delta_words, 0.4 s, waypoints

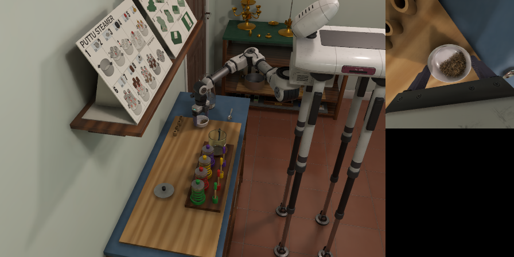R 21 1286 1792, 0 100 -1, 65 0 76, 94. Base. Camera 2113, -1 60 80, 100 2 0

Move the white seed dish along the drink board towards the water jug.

R down 1 tipaway 0 open 15 B500500500
